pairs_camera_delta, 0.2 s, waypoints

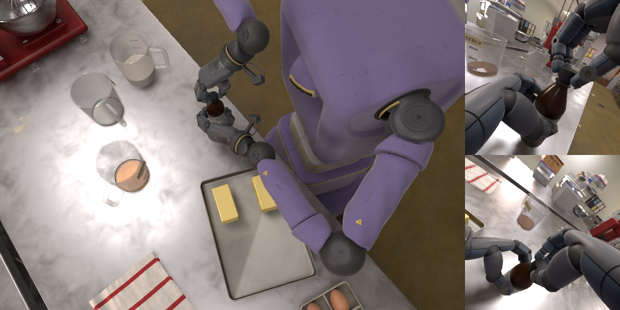R -49 -153 904, -3 36 93, -96 25 -12, 17, tips 18 23 105, 26 55 106, 7 55 106. L -45 -119 976, -10 -68 73, 99 -11 3, 41, tips 17 -13 106, 26 -69 107, 7 -69 107. Camera 966, -2 -35 -94

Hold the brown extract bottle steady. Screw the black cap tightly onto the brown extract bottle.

R: position x=+0 y=+1 z=+2 rotation rx=+0.4 ry=+3.1 rz=+3.6 grip=-15 thumb thumb_x=+2 thumb_y=+21 thumb_z=-7 index index_x=+0 index_y=-15 index_z=-6 middle middle_x=+0 middle_y=-8 middle_z=-3 | L: position x=+0 y=+0 z=-1 rotation rx=+0.1 ry=-0.2 rz=+0.0 grip=-15 thumb thumb_x=+4 thumb_y=-38 thumb_z=-13 index index_x=+0 index_y=+27 index_z=-9 middle middle_x=+0 middle_y=+15 middle_z=-3
